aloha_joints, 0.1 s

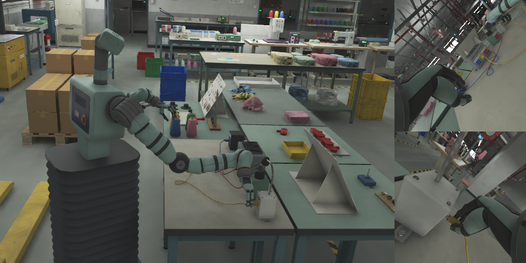R joints 35 27 23 59 8 -125 141, 439 -597 56, -2 -20 -98, -57 -81 17, 9, tips 13 27 105, 18 48 106, 3 48 104. L joints 26 49 -17 113 85 -58 0, 499 171 199, 30 -30 -91, -58 70 -42, 25, tips 13 -20 104, 18 -59 105, 3 -58 105. Torso joints 293. Base. Camera -623 -1656 914, 55 76 -34, 82 -57 5
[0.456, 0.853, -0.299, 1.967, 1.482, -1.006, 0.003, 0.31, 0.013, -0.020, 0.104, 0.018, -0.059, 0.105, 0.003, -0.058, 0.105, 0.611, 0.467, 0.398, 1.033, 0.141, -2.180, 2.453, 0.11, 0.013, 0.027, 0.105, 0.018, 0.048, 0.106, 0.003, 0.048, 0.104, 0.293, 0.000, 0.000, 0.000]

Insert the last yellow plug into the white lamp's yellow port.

[0.456, 0.852, -0.299, 1.966, 1.482, -1.006, 0.002, 0.32, 0.013, -0.020, 0.105, 0.018, -0.059, 0.105, 0.003, -0.058, 0.105, 0.605, 0.461, 0.399, 1.043, 0.133, -2.176, 2.469, 0.00, 0.014, 0.035, 0.102, 0.018, 0.041, 0.103, 0.003, 0.046, 0.103, 0.293, 0.000, 0.000, 0.000]
